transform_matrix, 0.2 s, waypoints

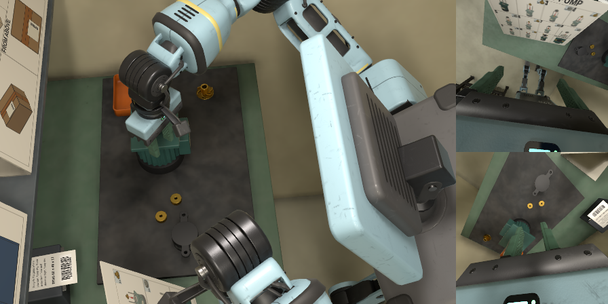R 501 -315 272, 0 1 -100, 72 69 0, 35. L 442 121 459, 0 0 -100, 0 -100 0, 110. Base. Camera 488 421 1337, -9 -54 -84, -98 22 -4
right matrix: -0.691 0.723 -0.003 0.501 0.723 0.691 0.006 -0.315 0.007 0.002 -1.000 0.272; gripper: 0.035
left matrix: 1.000 0.002 -0.001 0.442 0.002 -1.000 -0.003 0.121 -0.001 0.003 -1.000 0.459; gripper: 0.110
base: 0.000 0.000 0.000

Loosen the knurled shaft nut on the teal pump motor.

right matrix: -0.262 0.965 -0.009 0.505 0.965 0.262 0.005 -0.365 0.008 -0.007 -1.000 0.292
left matrix: 1.000 0.001 -0.001 0.442 0.001 -1.000 -0.002 0.121 -0.001 0.002 -1.000 0.460
